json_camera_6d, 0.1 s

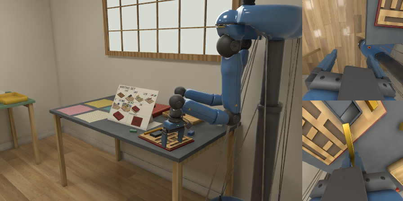R 193 161 1711, 2 97 25, -13 -25 96, 16. L 107 214 1308, -7 93 37, 82 -16 55, 94. Base. Camera 654, -2 -97 -25
{"right": {"position": [0.193, 0.161, 1.711], "rotation": [-0.991, 0.055, -0.124, -0.134, -0.246, 0.960], "gripper": 0.016}, "left": {"position": [0.107, 0.214, 1.308], "rotation": [-0.567, -0.343, 0.749, 0.821, -0.160, 0.548], "gripper": 0.094}, "base": [0.000, 0.000, 0.000]}

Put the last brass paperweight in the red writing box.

{"right": {"position": [0.189, 0.170, 1.670], "rotation": [-0.958, 0.088, -0.274, -0.287, -0.227, 0.931], "gripper": 0.000}, "left": {"position": [0.107, 0.214, 1.308], "rotation": [-0.567, -0.343, 0.749, 0.821, -0.160, 0.548], "gripper": 0.094}, "base": [0.000, 0.000, 0.000]}
